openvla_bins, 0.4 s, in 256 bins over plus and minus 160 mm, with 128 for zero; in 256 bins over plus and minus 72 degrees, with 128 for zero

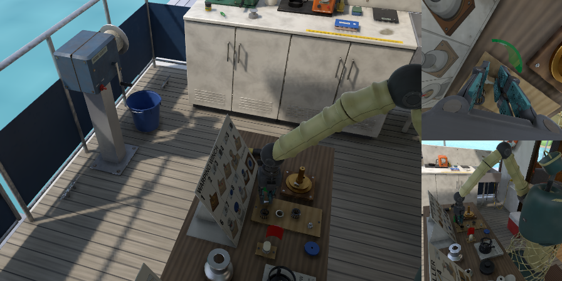R 218 221 1381, 0 74 68, 100 -3 3, 21. Camera 1960, 0 -74 -68

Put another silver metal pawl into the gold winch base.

128 124 124 129 133 132 0
